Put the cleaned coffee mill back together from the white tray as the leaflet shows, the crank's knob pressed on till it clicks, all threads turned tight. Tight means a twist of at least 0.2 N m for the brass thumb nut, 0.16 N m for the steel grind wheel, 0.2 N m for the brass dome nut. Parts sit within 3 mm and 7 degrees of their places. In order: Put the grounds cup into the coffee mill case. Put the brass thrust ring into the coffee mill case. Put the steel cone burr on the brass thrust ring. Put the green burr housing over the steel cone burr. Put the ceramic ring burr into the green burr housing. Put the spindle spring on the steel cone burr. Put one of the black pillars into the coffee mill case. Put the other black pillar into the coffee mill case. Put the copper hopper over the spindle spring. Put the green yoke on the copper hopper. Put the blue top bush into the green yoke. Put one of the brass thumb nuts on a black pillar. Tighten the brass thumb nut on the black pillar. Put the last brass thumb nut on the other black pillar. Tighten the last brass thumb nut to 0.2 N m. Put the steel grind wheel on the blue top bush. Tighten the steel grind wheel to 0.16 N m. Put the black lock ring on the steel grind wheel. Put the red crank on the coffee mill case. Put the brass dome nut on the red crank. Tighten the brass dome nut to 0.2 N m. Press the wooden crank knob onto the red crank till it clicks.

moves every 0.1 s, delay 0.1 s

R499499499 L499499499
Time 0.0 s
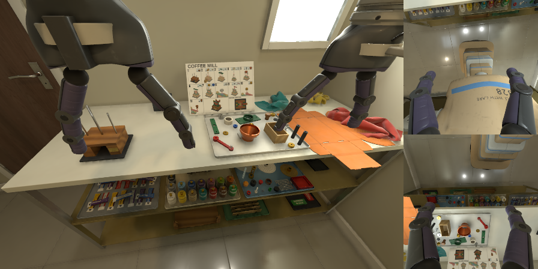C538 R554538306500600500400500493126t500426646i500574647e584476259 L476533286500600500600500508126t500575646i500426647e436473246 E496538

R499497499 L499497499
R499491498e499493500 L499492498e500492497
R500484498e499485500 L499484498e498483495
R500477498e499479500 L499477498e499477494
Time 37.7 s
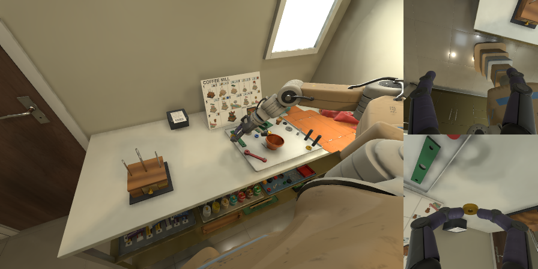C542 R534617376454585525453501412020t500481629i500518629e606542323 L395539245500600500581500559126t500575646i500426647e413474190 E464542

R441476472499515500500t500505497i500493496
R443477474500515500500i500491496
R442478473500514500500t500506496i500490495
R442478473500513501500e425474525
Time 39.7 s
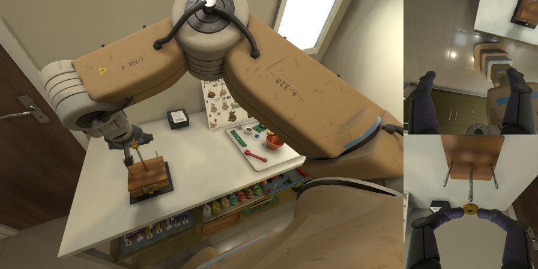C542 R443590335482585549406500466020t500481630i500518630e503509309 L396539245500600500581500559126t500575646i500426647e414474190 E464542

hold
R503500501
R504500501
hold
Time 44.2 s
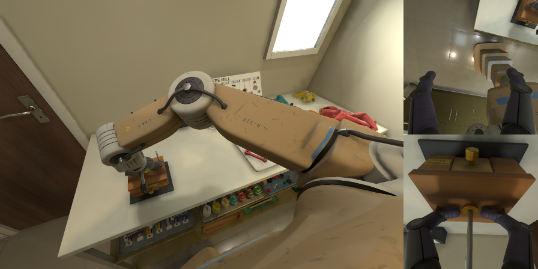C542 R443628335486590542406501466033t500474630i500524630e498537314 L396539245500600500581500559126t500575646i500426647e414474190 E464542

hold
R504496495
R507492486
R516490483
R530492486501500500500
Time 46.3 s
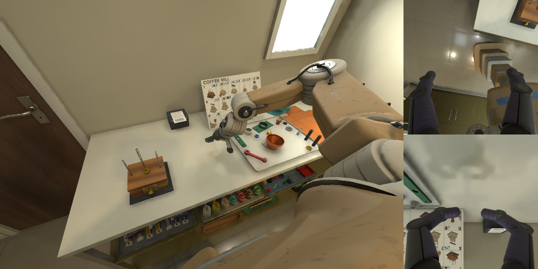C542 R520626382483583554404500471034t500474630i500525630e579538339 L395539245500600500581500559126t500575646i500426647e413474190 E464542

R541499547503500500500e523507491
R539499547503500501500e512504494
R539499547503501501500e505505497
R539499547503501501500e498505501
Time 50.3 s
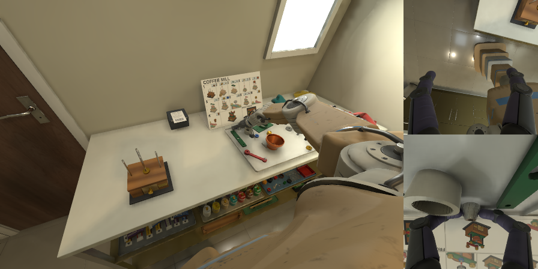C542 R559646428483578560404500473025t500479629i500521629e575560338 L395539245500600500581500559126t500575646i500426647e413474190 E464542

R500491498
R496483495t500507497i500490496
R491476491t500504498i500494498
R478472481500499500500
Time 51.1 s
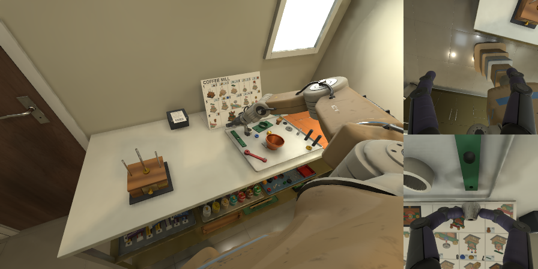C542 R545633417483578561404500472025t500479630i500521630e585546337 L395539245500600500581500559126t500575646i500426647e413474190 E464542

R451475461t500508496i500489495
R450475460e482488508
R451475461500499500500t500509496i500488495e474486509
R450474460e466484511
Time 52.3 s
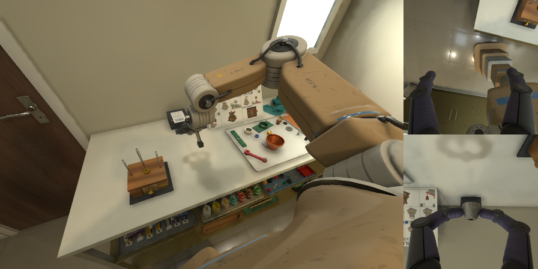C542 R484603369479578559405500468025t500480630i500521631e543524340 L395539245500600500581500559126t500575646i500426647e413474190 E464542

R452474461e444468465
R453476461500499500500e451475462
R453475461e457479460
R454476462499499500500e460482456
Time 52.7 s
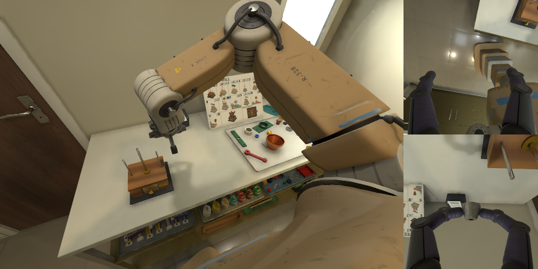C542 R464594353480578560406500467025t500480630i500521631e520510326 L395539245500600500581500559126t500575646i500426647e413474190 E464542

R453475462e463488455
R462487468500499501500e470500466
R475505478e478511480
R490513491500499501500
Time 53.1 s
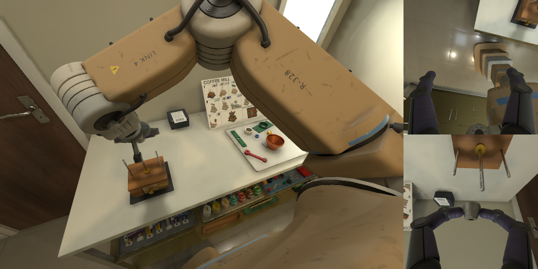C542 R446585338479578559406501466025t500480630i500521631e505505309 L395539245500600500581500559126t500575646i500426647e414474190 E464542

R498507498
hold
hold
hold
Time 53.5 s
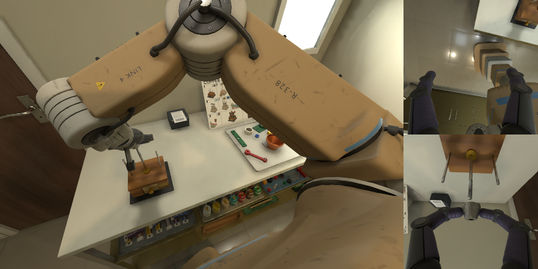C542 R442589336478578559406500466025t500480630i500521631e502508306 L396539245500600500581500559126t500575646i500426647e414474190 E464542

hold
R502499500
R503500501
R504500501
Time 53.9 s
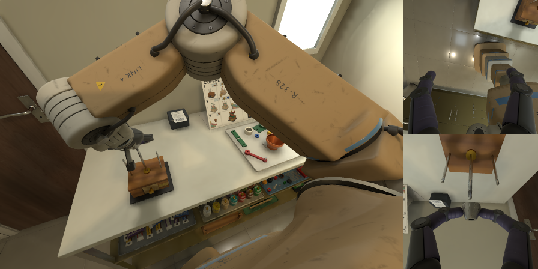C542 R442589336478578559406500465025t500480630i500521631e502508307 L395539245500600500581500559126t500575646i500426647e414474190 E464542

hold
hold
hold
R502504499499500500500
R502509499498500499500
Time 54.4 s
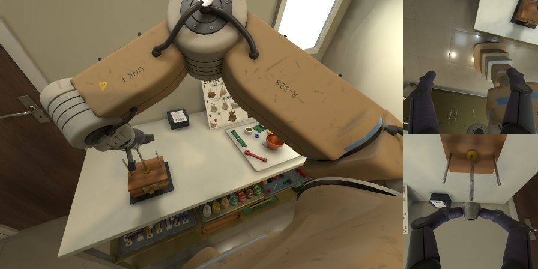C542 R443589336478578559406500465025t500480630i500521631e502508307 L396539245500600500581500559126t500575646i500426647e414474190 E464542

R502509499
R502506499499500500500
R502503499
hold
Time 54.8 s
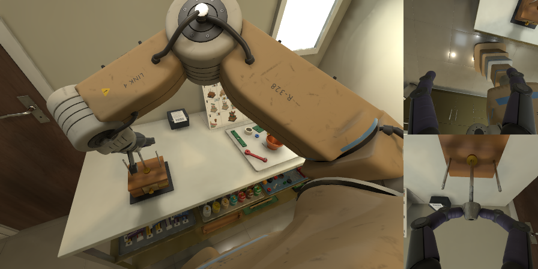C542 R443593336479579557406500465025t500480630i500521631e502510308 L396539245500600500581500559126t500575646i500426647e414474190 E464542

hold
hold
R502507500
R502517500
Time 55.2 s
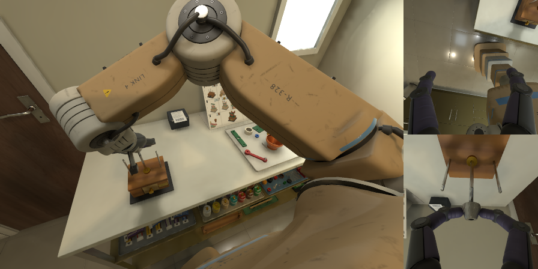C542 R443594336479579557406500466025t500480630i500521631e502511308 L396539245500600500581500559126t500575646i500426647e414474190 E464542

R502522499
R501520499
R502515500
R502510500
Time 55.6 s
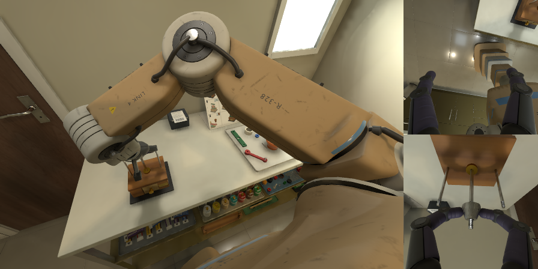C542 R443603336479579557406500465025t500480630i500521631e500516309 L396539245500600500581500559126t500575646i500426647e414474190 E464542

R502504499
R502501499
hold
hold
R501509499
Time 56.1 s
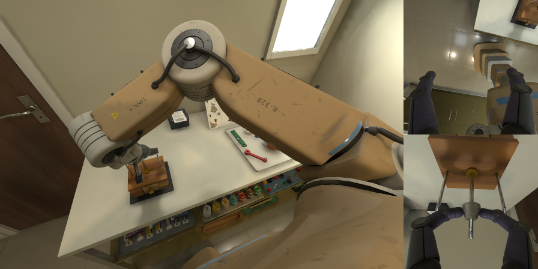C542 R443605336479579557406500466025t500480630i500521631e499518309 L396539245500600500581500559126t500575646i500426647e414474190 E464542

R501521499e496520504
R501530500e496530507
R502532500e496534507
R502531499e496532504
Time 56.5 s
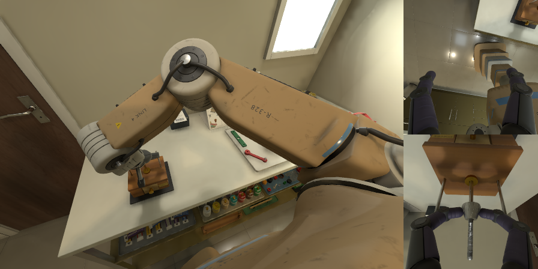C542 R443613336479579557406500466025t500480630i500521631e498525311 L396539245500600500581500559126t500575646i500426647e414474190 E464542

R502524499e499525503
R502516499e501519503
R502510500e501513502
Re500506502
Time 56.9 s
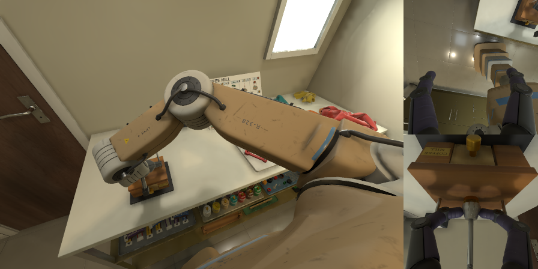C542 R443624336479579557406500466025t500480630i500521631e497536312 L396539245500600500581500559126t500575646i500426647e414474190 E464542

R501500499
hold
hold
Rt500506497i500490496
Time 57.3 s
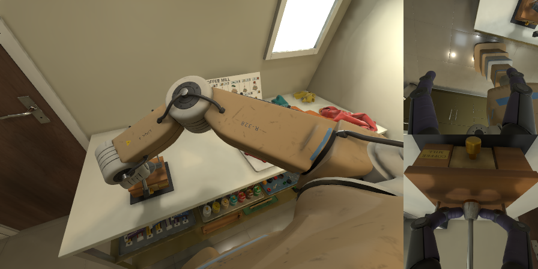C542 R443626336479579557406500466025t500480630i500521630e497538313 L395540245500600500581500559126t500575646i500426647e413474190 E464542

Rt500502499i500497499
Rt500499500i500501500
Rt500497500i500503500
R502499500t500495500i500505500
R502499500
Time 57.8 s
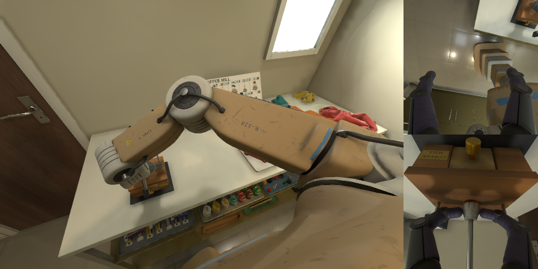C542 R443626336479579557406500465028t500478630i500523631e497538313 L395540245500600500581500559126t500575646i500426647e413474190 E464542

Rt500497500i500502500
hold
R502497498
R505491491
R508485483
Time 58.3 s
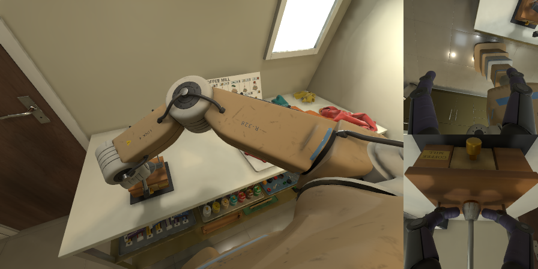C542 R443626336479579557406500465035t500474630i500526631e497538313 L396540245500600500581500559126t500575646i500426647e413474190 E464542

R510483476
R510486474e494489490
R507492483e495491491
R504497494
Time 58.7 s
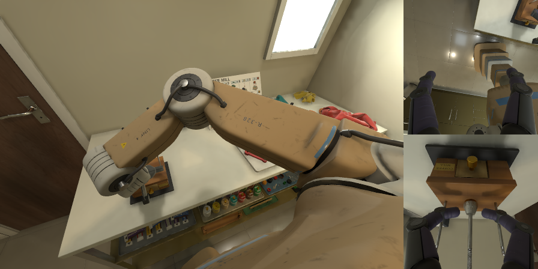C542 R446620327478579557406499465035t500474630i500526631e496534311 L396539245500600500581500559126t500575646i500426647e413474190 E464542

hold
hold
hold
Rt500494506i500506506
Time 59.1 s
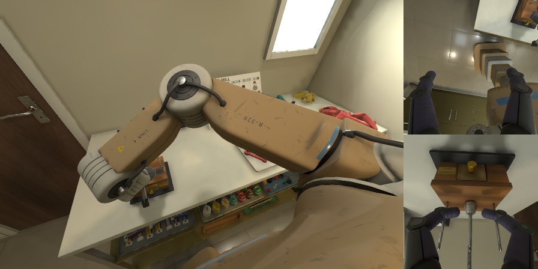C542 R447620326479579557406500465035t500474630i500526631e496532310 L396539245500600500581500559126t500575646i500426647e413474190 E464542

Rt500484512i500520514
Rt500468516i500537516
Rt500460510i500541510
hold
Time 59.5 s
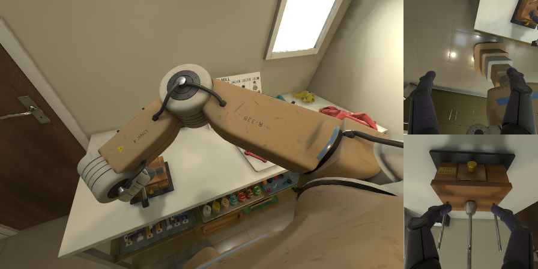C542 R447620326479579557406500465086t500450646i500553647e495532310 L396539245500600500581500559126t500575646i500426647e413474190 E464542

Rt500483499i500514499
hold
hold
R516500507500499500500t500505500i500494500e507491508
R531501516t500512500i500488500e517487520
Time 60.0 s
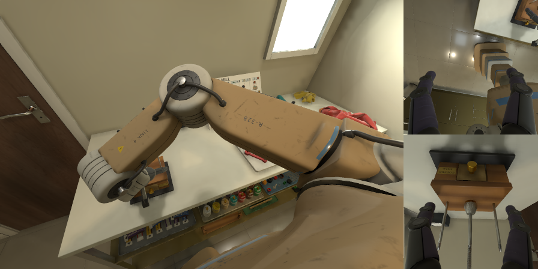C542 R447620326479579557406500466126t500426646i500574647e495532310 L396539245500600500581500559126t500575646i500426647e413474190 E464542

R547501526499498500500t500511500e529487533
R555502530498497499500t500509499i500490499e539490540
R558502532498497499500t500506499i500490499
R558502532499497499500t500505500i500489500
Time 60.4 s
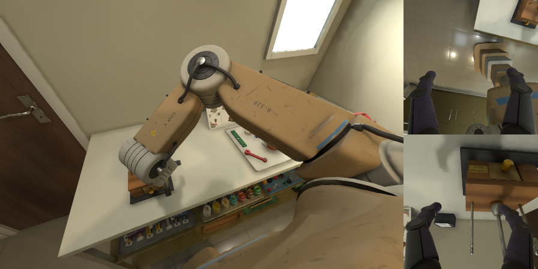C542 R464620335477580555407499462106t500438646i500561647e507527322 L396539245500600500581500559126t500575646i500426647e414474190 E464542

R559503532499497499500t500506500i500488500
R558503532498497499500t500507500i500489500e578512538
R557503533498497499500t500508500i500495500e594522533
R557503535499497499500t500508500i500496500e601526520
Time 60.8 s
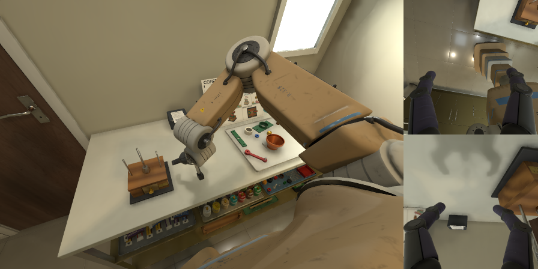C542 R487622348475581553409500458085t500446646i500548647e533527338 L395539245500600500581500559126t500575646i500426647e414474190 E464542

R557503537499497499500t500502500i500499500
R554502538499497500500t500499500i500492499e594518489
R552501540499497500500t500501500i500499500e581516480 Le498501503
R552502543500497499500t500504500
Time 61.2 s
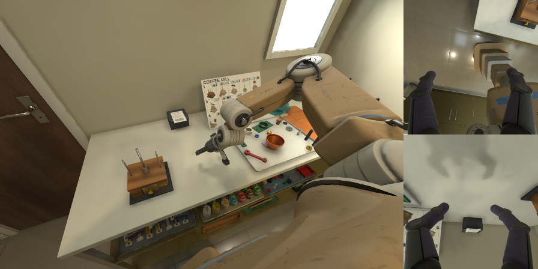C542 R509623363474583550411500454076t500451646i500544646e573535341 L395538245500600500581500559126t500575646i500426647e413473190 E464542

R550501545500497499500i500497500
R548504544499497499500t500503500i500502500
R547502546
R545501545500497499500i500503500
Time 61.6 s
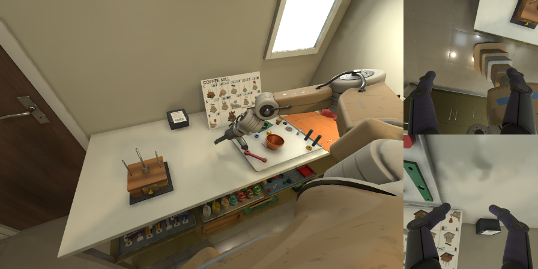C542 R530626382473584547413500451070t500455646i500541646e595540331 L395539245500600500581500559126t500575646i500426647e412474190 E464542

R546502546500497499500
R545502546500497499500
R545501547500498499500
R542501544500498499500
